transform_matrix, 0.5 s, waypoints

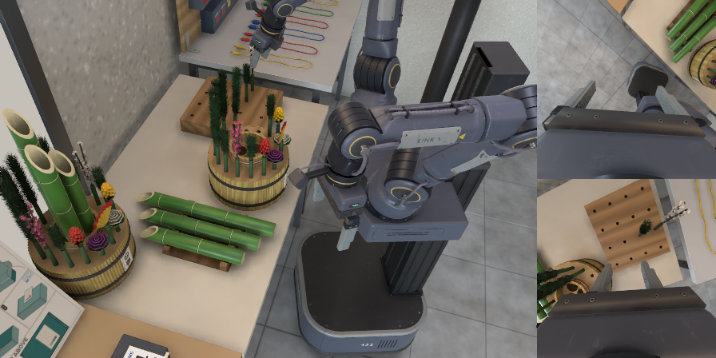R 401 -321 303, 24 -19 -95, -60 -80 0, 52. L 295 403 433, 3 1 -100, 26 -97 0, 110. Base. Camera 465 936 1142, -6 -67 -74, -100 5 3
right matrix: 0.763 -0.599 0.243 0.401 -0.569 -0.801 -0.186 -0.321 0.306 0.004 -0.952 0.303; gripper: 0.052
left matrix: 0.966 0.257 0.032 0.295 0.257 -0.966 0.009 0.403 0.033 0.000 -0.999 0.433; gripper: 0.110
base: 0.000 0.000 0.000

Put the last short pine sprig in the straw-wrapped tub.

right matrix: 0.687 -0.644 0.336 0.421 -0.579 -0.765 -0.281 -0.408 0.439 -0.002 -0.899 0.245
left matrix: 0.966 0.257 0.031 0.296 0.257 -0.966 0.009 0.403 0.033 -0.001 -0.999 0.433
